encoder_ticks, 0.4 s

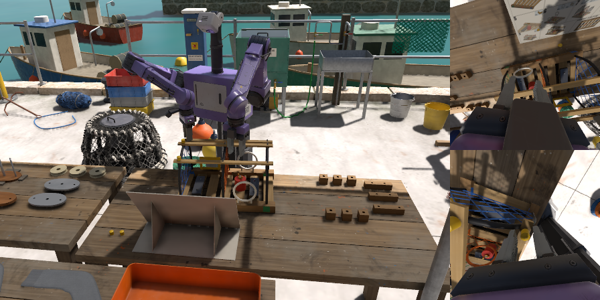R joints 125 23 67 129 90 77 108, 307 -27 254, 0 0 -100, -58 -82 1, 34. L joints 161 10 -9 101 11 -69 11, 489 350 347, 0 0 -100, 0 -100 0, 40. Torso joints 830. Base. Camera 1629 979 1033, -76 -46 -46, -50 86 -2
3470,2311,2806,3516,3075,2922,3274,34,3877,2163,1941,3196,2176,1268,2171,40,830,0,0,2048

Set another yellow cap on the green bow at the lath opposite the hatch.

3506,2362,2817,3516,3106,2968,3190,34,3805,2165,1975,3155,2162,1301,2144,40,830,0,0,2048
